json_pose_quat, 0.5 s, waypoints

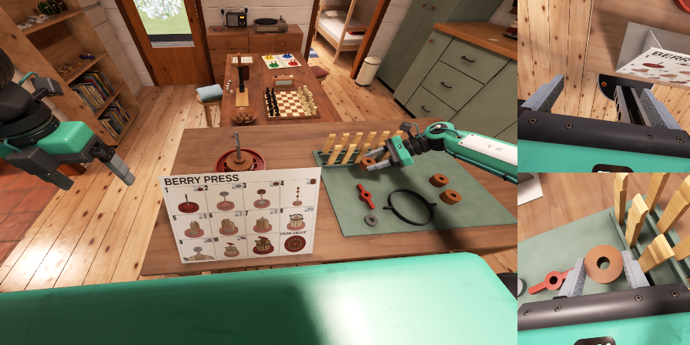R 546 -475 103, 16 69 -71, 98 -22 1, 50. L 349 297 336, 0 0 -100, 1 -100 0, 110. Base. Camera 129 -7 614, 61 -5 -79, -8 -100 0
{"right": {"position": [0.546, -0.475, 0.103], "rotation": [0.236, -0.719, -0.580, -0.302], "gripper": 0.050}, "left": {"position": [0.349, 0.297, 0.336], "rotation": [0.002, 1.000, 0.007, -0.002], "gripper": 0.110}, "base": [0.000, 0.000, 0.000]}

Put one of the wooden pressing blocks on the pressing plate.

{"right": {"position": [0.562, -0.291, 0.178], "rotation": [0.255, -0.682, -0.624, -0.285], "gripper": 0.041}, "left": {"position": [0.350, 0.298, 0.337]}}
